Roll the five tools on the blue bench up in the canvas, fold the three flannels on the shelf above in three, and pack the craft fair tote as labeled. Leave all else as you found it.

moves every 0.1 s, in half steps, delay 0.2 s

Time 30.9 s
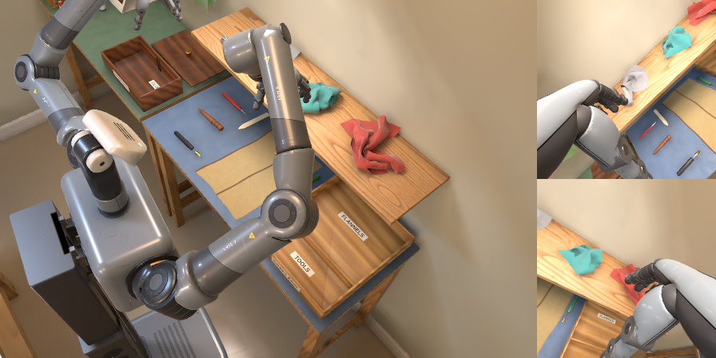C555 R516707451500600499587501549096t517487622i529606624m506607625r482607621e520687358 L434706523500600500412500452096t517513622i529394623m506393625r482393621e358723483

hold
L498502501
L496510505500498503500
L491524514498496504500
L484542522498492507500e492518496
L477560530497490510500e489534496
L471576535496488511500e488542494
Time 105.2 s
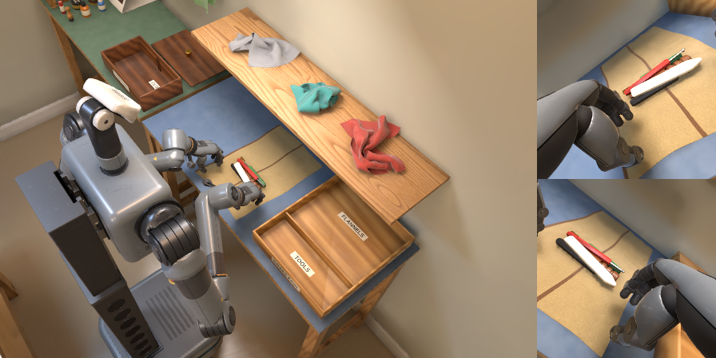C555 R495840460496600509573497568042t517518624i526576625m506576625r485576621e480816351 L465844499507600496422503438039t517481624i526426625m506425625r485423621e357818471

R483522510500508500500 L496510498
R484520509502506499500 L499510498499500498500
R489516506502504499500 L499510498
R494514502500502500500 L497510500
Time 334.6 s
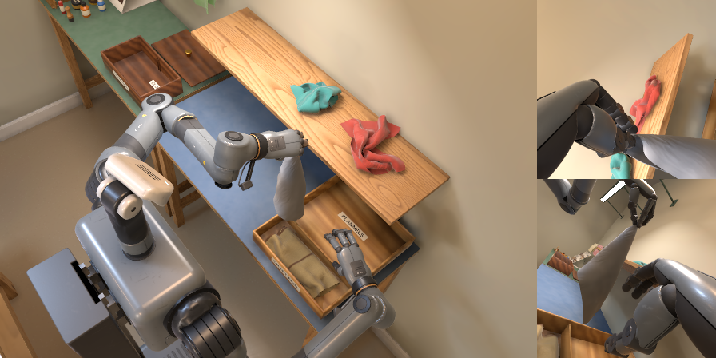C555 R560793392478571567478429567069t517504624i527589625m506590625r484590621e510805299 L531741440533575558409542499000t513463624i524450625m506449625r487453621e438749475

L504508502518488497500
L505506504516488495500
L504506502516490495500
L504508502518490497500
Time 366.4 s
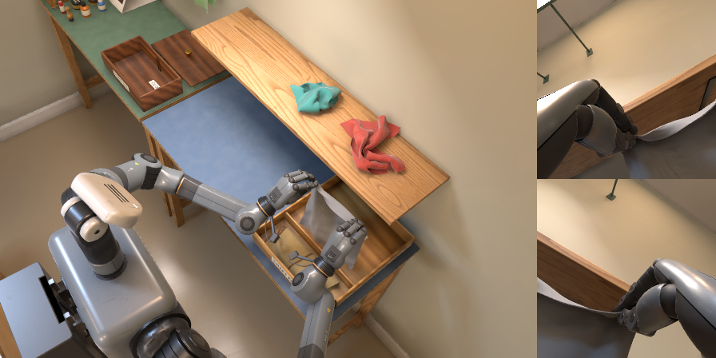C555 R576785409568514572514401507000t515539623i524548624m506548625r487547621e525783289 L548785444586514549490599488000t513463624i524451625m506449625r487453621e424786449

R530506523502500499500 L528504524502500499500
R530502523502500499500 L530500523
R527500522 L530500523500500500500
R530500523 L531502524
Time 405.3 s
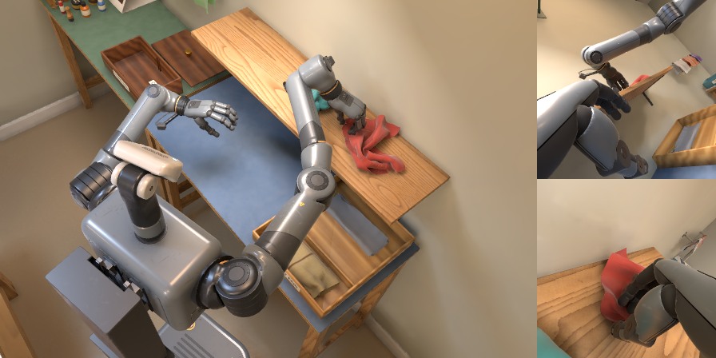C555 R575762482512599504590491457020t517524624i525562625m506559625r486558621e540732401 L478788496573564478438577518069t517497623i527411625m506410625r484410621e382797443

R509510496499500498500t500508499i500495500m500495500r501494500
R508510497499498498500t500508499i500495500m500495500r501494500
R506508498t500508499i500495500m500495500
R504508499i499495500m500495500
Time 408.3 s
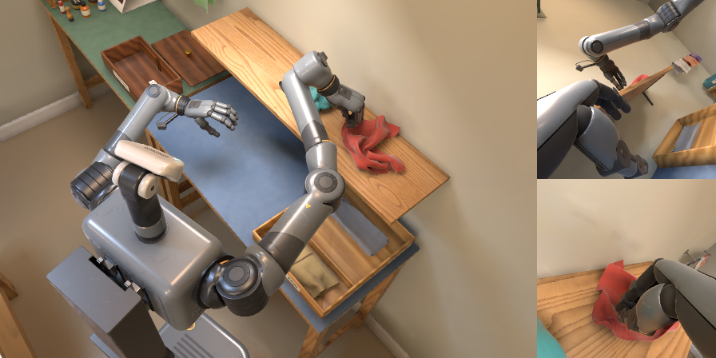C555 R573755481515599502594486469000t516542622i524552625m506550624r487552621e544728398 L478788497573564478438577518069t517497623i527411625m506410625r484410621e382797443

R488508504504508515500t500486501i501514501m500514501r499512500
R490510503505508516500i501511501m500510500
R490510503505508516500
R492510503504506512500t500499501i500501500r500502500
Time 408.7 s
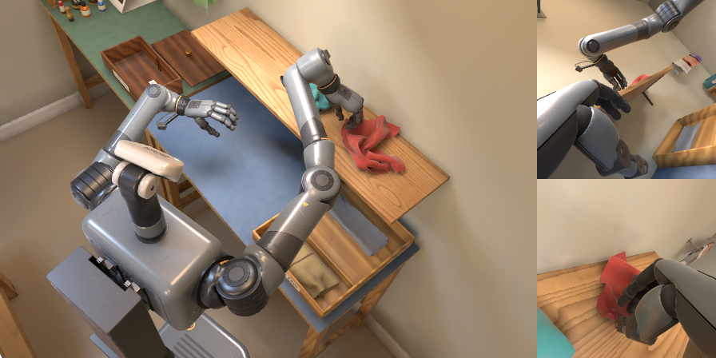C555 R571756482506600504593496463017t516530623i525563625m506563625r486561621e542728400 L478788497573564478438577518069t517497623i527411625m506410625r484410621e382797443

R496512501503504508500t501500500r500501500
R500516500t501501500
R500516500500500503500m500499500
R500514500
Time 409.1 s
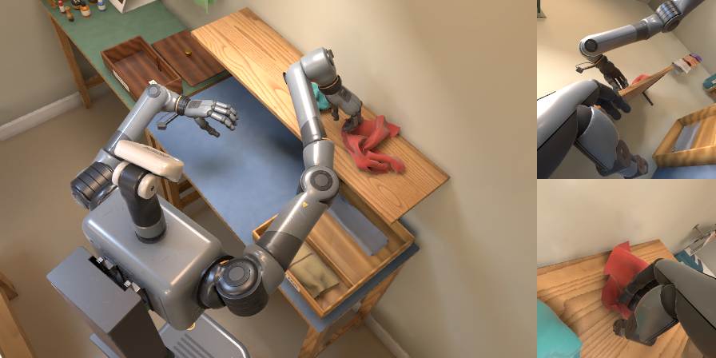C555 R569759483498600507591504460022t516527623i525566625m506566625r486565621e541729400 L478788497573564478438577518069t517497623i527411625m506410625r484410621e382797443

R500512500t500501500i500499499
R500510500
R502508499
hold
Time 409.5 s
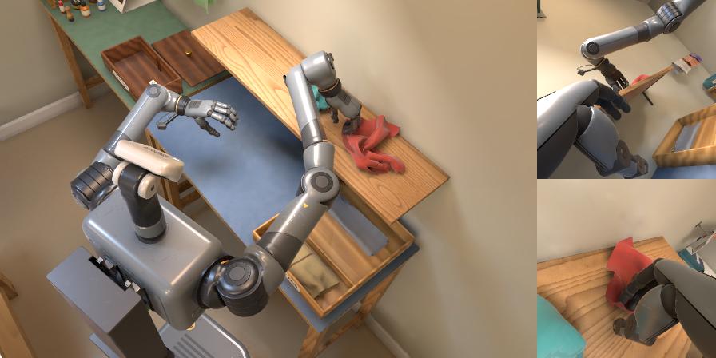C555 R569762483497600506591505460020t517528623i525565625m506565625r486565621e541731400 L478788497573564478438577518069t517497623i527411625m506410625r484410621e382797443

R500504500
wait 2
R500504500
R497506500
R492506499501496502500
R483506498501494502500m500502501
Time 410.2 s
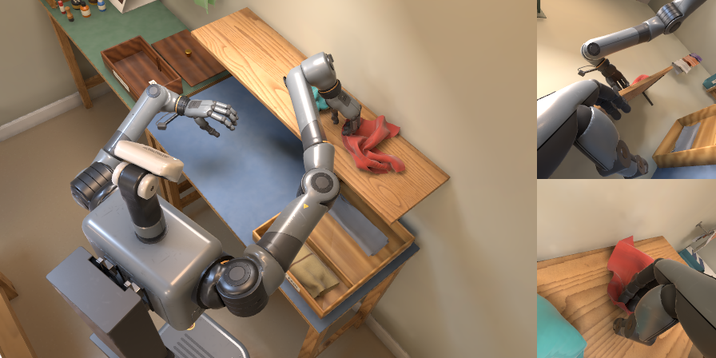C555 R569762483498600506591505460019t517528623i525565624m506564624r486565621e541731400 L478788496573564478438577518069t517497623i527411625m506410625r484410621e382797443

R479504499500492500500e513496490
R479506499500492500500e513492490
R479506499501492502500m500502501e512494493
R479504499501492502500e511496492
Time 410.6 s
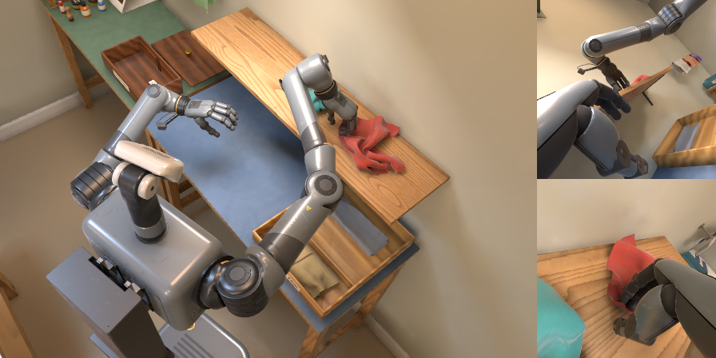C555 R565762482498600507593504465020t517528623i525565624m506565624r486565621e544731398 L478788496573564478438577518069t517497623i527411625m506410625r484410621e382797443

R477504500498490501500e508492491
R479506499498490501500e508492491
R479506499501492502500e510490493
R479506499501492502500m500501501e508492494
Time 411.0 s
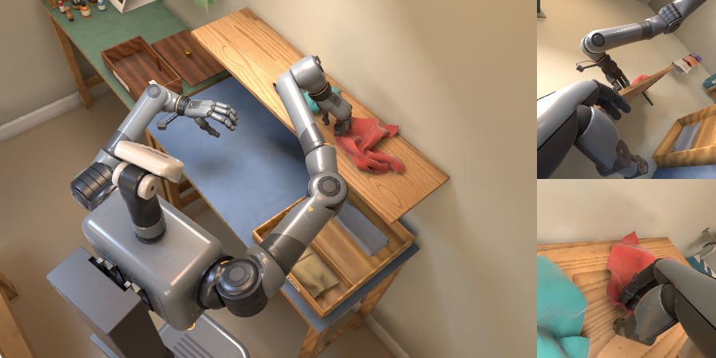C555 R561762482497600506595504471020t517528623i525565624m506566624r486565621e546729396 L478788496573564478438577518069t517497623i527411625m506410625r484410621e382797443

R479504499498492501500e505490494
R479506499498492501500e506490491
R477506500501492502500m500500501e505488496
R480506500501492502500e505490494
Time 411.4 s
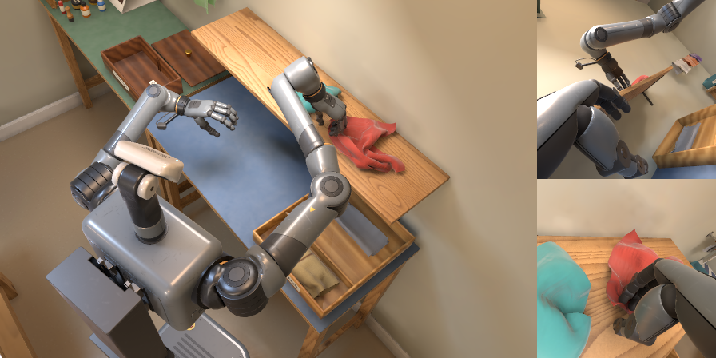C555 R557762481497600506597504475020t517528623i525565624m506566624r486565621e547727395 L478788496573564478438577518069t517497623i527411625m506410625r484410621e382797443

R487506500
R493506500
hold
Rm500500501
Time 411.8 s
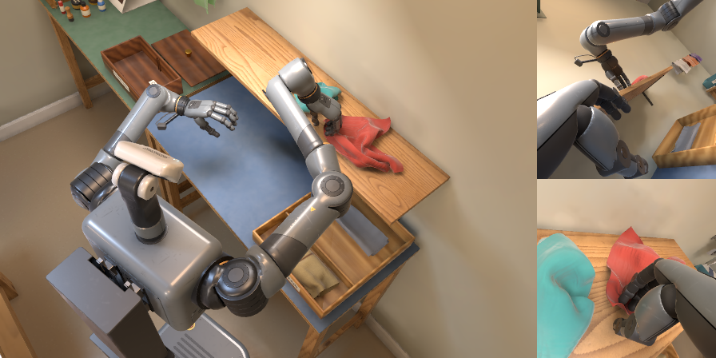C555 R554762481496600506598505479020t517528623i525565624m506565624r486565621e548725394 L478788496573564478438577518069t517497623i527411625m506410625r484410621e382797443

R498504501t500496500i500504500m500505501r500504500
R497496502498502501500t500491500i501509500m500512501r499510500
R495486504497506500500t500486500i501514500m500520501r499511500e486482508
R497478502496510498500t500488500i501512500m500519500r499512500e480472510
R498476501496512498500m500507499e477472513
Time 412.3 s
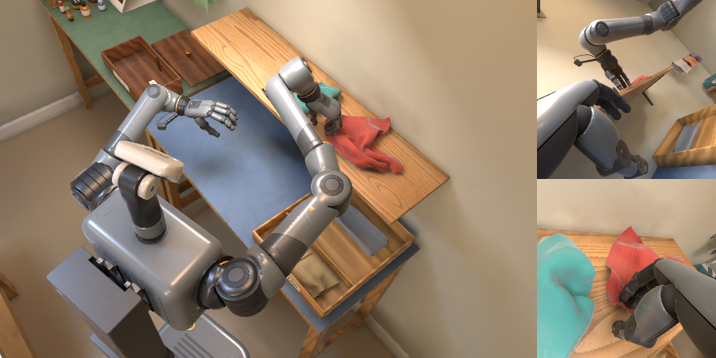C555 R553761481496600505597505477037t517521623i526573624m506576625r485574621e546723395 L478788497573564478438577518069t517497623i527411625m506410625r484410621e382797443

R502484503497514500500m500499499e474474515
R505492506500516500500e474480515
R509496506500518500500m500497500e475488514
R509498506498518501500e472492516
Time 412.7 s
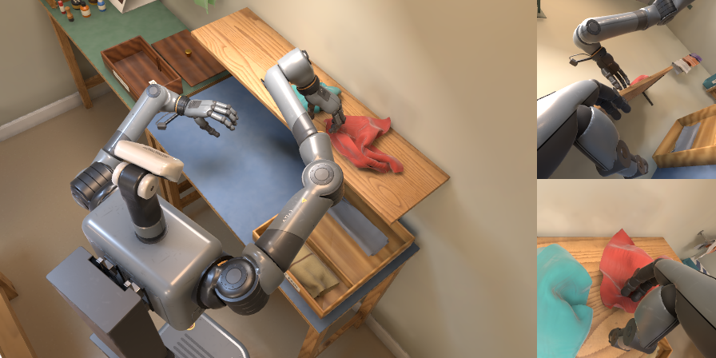C555 R554758482498600504594504467051t516513623i527580624m506582625r484581621e541718398 L478788496573564478438577518069t517497623i527411625m506410625r484410621e382797443

R508498504498518501500e469490519
R505500504500518500500e469488516
R502506503500512500500
R500514503
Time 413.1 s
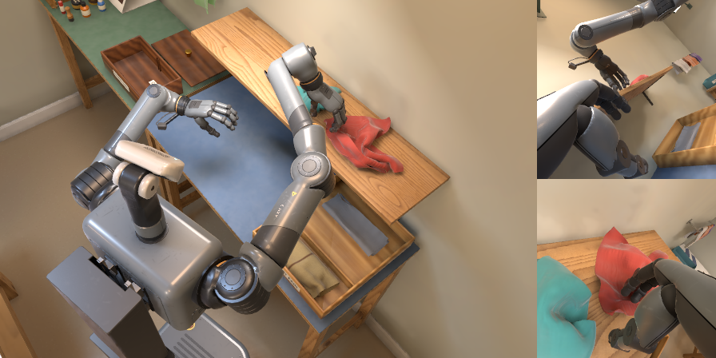C555 R556758483497600503590504456051t516513623i527580624m506581625r484581621e536717401 L478788497573564478438577518069t517497623i527411625m506410625r484410621e382797443

R501522502499502498500
R501522502e497504502
R498518501500502500500
R497512500
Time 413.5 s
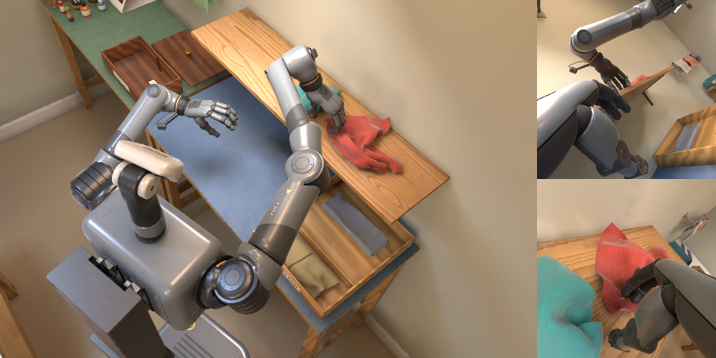C555 R556762484498600503588503452051t516513623i527580624m506581625r484581621e533717403 L478788497573564478438577518069t517497623i527411625m506410625r484410621e382797443

hold
hold
Rm500501500
R500506500
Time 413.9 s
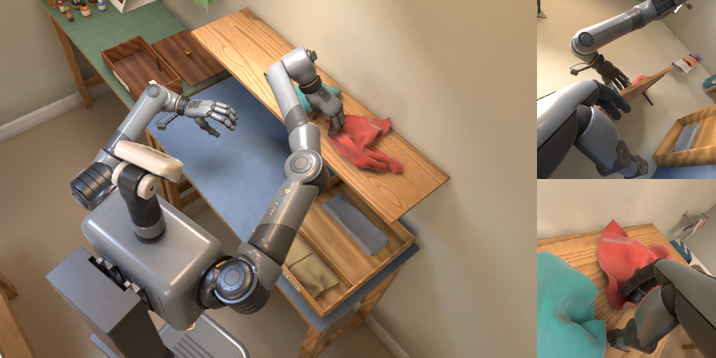C555 R556762484498600503587503452051t516513623i527580624m506580624r484581621e533717403 L478788496573564478438577518069t517497623i527411625m506410625r484410621e382797443

hold
R492506493501494502500i500501501m500501501
R485506486501490502500e527480477
R481506482500488503500e525474476
R481506482500488503500i500499500e522476476
R480506483500488503500e519478478
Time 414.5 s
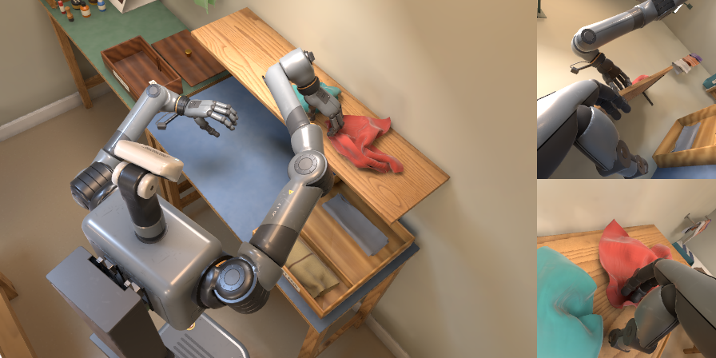C555 R554762482499600503590503456052t516513623i527582625m506581624r484581621e537714400 L478788497573564478438577518069t517497623i527411625m506410625r484410621e382797443

R480506483500488503500e517478480
R480506483500488503500i500499500e514478479
R481506482500488503500e513478480
R480506480500488503500i500498500e514482482
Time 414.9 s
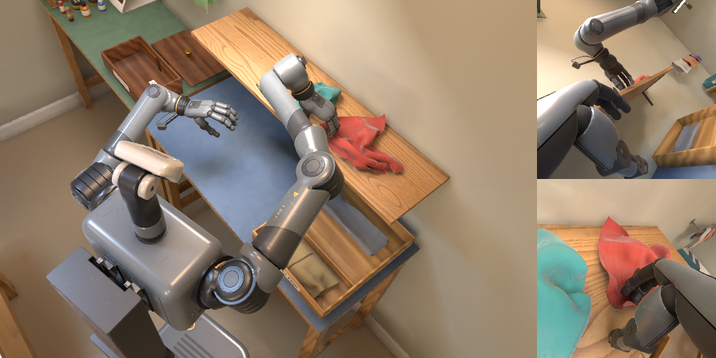C555 R550762479498600503593503463052t516513623i527582625m506582625r484581621e540710396 L478788496573564478438577518069t517497623i527411625m506410625r484410621e382797443

R480506480498488501500
R481506482500488503500
R480506483500488503500m500499501
R480506483500488503500i500499499
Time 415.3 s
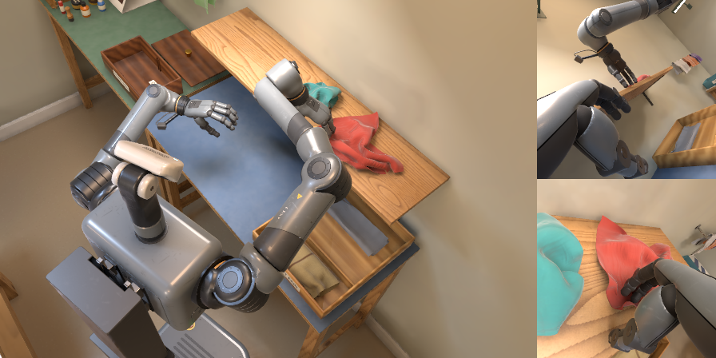C555 R546762474498600502596502472052t516513623i527581625m506582625r484581621e543705391 L478788496573564478438577518069t517497623i527411625m506410625r484410621e382797443

R478506481500488503500
R480506480498488501500
R481506482498488501500
R481506482500488503500i500501500
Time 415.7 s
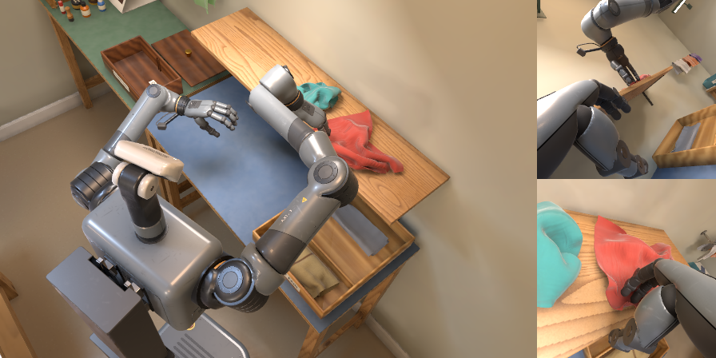C555 R542762471498600503598503480051t516513623i527580624m506581625r484581621e545704388 L478788496573564478438577518069t517497623i527411625m506410625r484410621e382797443

R480506483500488503500
R480506483500488503500i500501501
R481506482500490503500
R489506488500494503500m500501500
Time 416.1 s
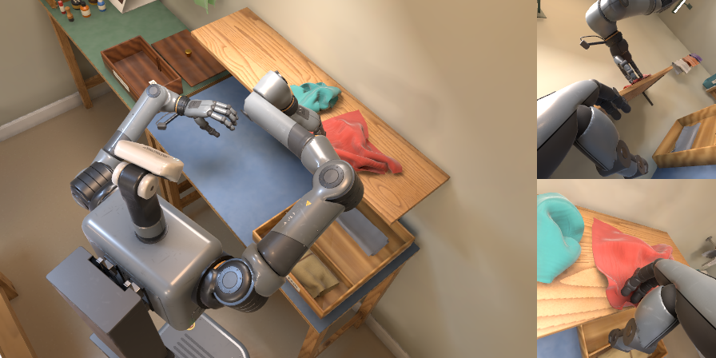C555 R538762467498600502599503489051t516513623i527581624m506581625r484581621e548702384 L478788496573564478438577518069t517497623i527411625m506410625r484410621e382797443

hold
R499506498i500499500
hold
R500504500
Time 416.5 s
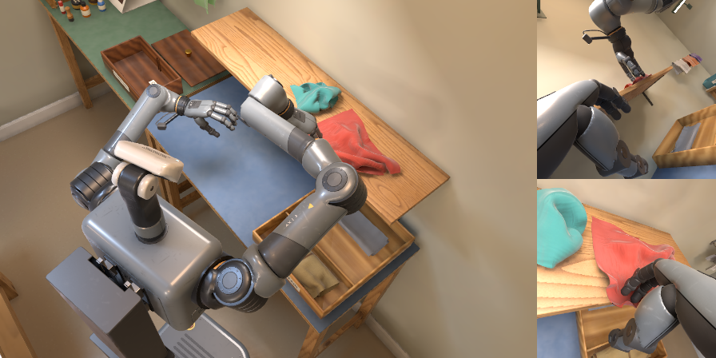C555 R536762465497600502600503493052t516513623i527582625m506582625r484581621e549702383 L478788496573564478438577518069t517497623i527411625m506410625r484410621e382797443

R501498502498504501500i500498500m500499500
R502488506498510501500
R504480509500512500500
R506478511501512502500e486490508
R508486511500514500500i500501500e484492512
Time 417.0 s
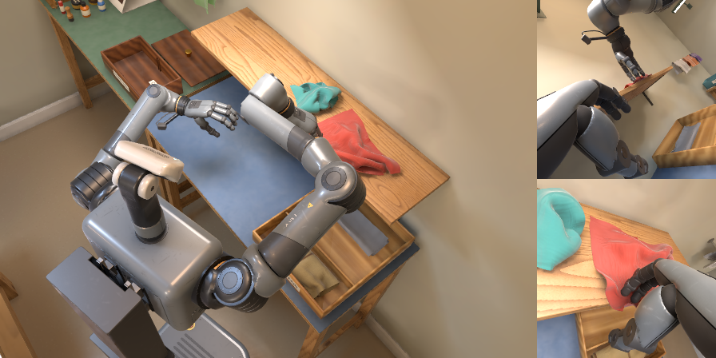C555 R536761466497600502599503488051t516513623i527580625m506581625r484581621e547702385 L478788496573564478438577518069t517497623i527411625m506410625r484410621e382797443

R511496512500518500500e478492517
R512502513500522500500e473490518
R512504513500520500500e476494518
R509508508500512500500
